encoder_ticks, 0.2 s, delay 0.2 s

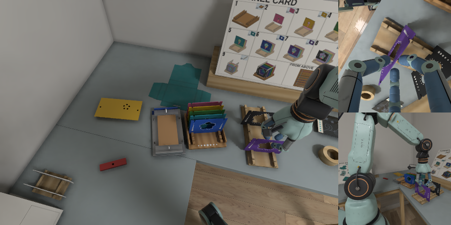R joints 58 -1 125 12 50 -24, 182 -290 105, 0 -1 -100, 75 -67 1, 18, tips 0 -17 147, 15 9 147, -15 9 147. Torso joints 155. Base. Camera 168 127 638, 45 -32 -83, -58 -81 0
2708,2037,3466,2188,2622,1780,18,0,-17,147,15,9,147,-15,9,147,155,0,0,2048

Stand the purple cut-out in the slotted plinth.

2707,2039,3468,2190,2617,1780,8,0,-11,147,10,6,147,-11,7,147,155,0,0,2048
